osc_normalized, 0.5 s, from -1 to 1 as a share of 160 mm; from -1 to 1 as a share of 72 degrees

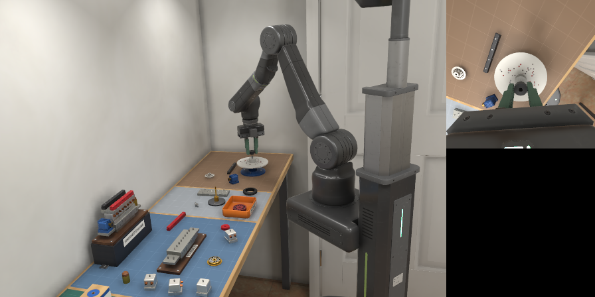R 554 -5 99, 0 1 -100, -31 -95 -1, 27. Camera -888 990 688, 82 -48 -31, -53 -85 -7

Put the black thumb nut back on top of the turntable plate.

[0.000, 0.000, -0.026, -0.004, -0.002, 0.002, 0.99]
